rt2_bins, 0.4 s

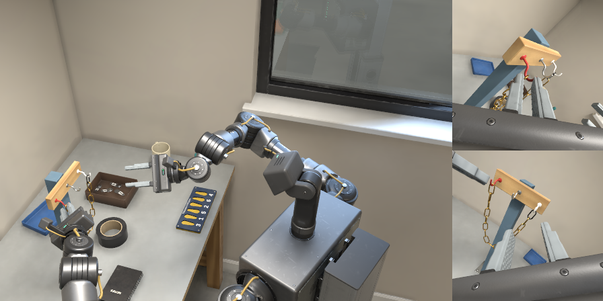R 567 148 1264, 76 64 -11, 55 -54 64, 40. L 605 349 1256, 86 -47 -20, -32 -81 49, 13. Camera -351 850 2284, 48 -61 -63, -78 -62 1

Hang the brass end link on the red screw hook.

0 128 128 128 128 128 128 162 112 133 131 128 128 128 225
